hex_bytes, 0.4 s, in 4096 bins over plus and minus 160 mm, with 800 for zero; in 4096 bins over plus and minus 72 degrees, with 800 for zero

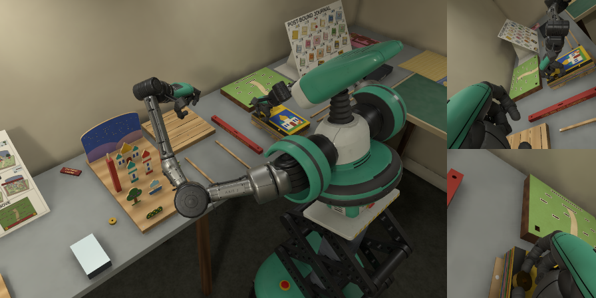R 156 959 1212, 0 100 0, -39 0 92, 10, tips 17 29 107, 18 63 107, 6 45 62, -10 43 56, -22 42 51. L -113 730 968, 15 96 21, -56 26 -79, 17, tips 17 -24 106, 17 -69 108, 7 -43 74, -10 -40 66, -21 -39 59. Base. Camera 992, 0 68 73, 100 0 0

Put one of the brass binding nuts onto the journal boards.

8088037F9808806530D788017B68117F885480B800800800800800800800800800800800800800800800D2B800800800800800800800800800800800800800800800800800800
